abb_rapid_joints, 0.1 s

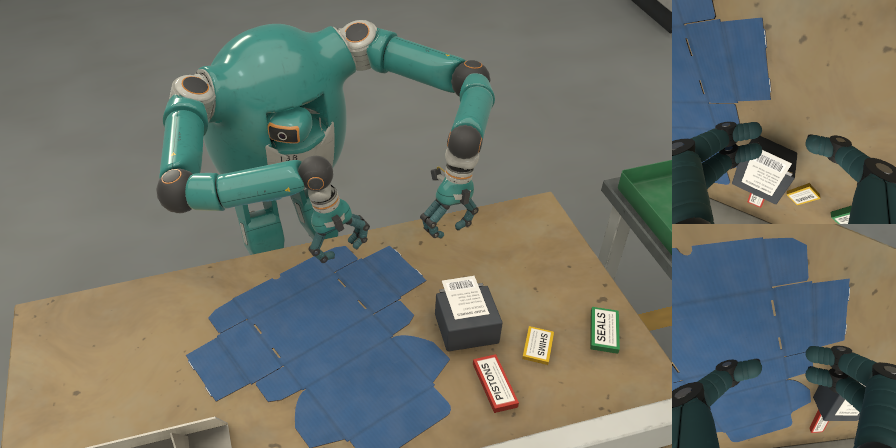R joints 90 49 -59 94 88 -88 -26, 518 -85 991, 10 17 -98, 0 99 17, 42, tips 0 -30 129, 12 29 130, -12 29 130. L joints 91 50 -61 76 91 -87 -45, 583 151 985, 8 -18 -98, 1 98 -18, 42, tips 0 30 130, 12 -29 130, -12 -29 130. Torso joints 467. Base. Camera 1553 -592 2180, -65 31 -69, 48 88 -5
T_ROB_R: MoveAbsJ [89.6,49.0,-59.1,94.1,87.7,-88.4,-26.0], vmax, fine, tool0;
T_ROB_R: g_MoveTo 41.9;
T_ROB_R: Set_thumb [0.0,-30.3,129.2];
T_ROB_R: Set_index [11.5,28.7,130.4];
T_ROB_R: Set_middle [-11.5,28.7,130.4];
T_ROB_L: MoveAbsJ [90.5,50.1,-61.1,76.1,91.3,-87.3,-45.4], vmax, fine, tool0;
T_ROB_L: g_MoveTo 41.9;
T_ROB_L: Set_thumb [0.0,29.9,129.6];
T_ROB_L: Set_index [11.5,-29.1,130.4];
T_ROB_L: Set_middle [-11.5,-29.1,130.4];
Set_torso [466.8];
Set_base [0.0,0.0,0.0];

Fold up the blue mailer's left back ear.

T_ROB_R: MoveAbsJ [89.6,49.0,-59.1,94.0,87.7,-88.4,-26.1], vmax, fine, tool0;
T_ROB_R: g_MoveTo 42.2;
T_ROB_R: Set_index [11.5,29.0,130.4];
T_ROB_R: Set_middle [-11.5,29.0,130.4];
T_ROB_L: MoveAbsJ [90.5,50.1,-61.1,76.0,91.3,-87.3,-45.4], vmax, fine, tool0;
T_ROB_L: g_MoveTo 42.7;
T_ROB_L: Set_thumb [0.0,30.6,128.9];
T_ROB_L: Set_index [11.5,-29.4,130.5];
T_ROB_L: Set_middle [-11.5,-29.4,130.5];
Set_base [2.2,-28.9,0.6];
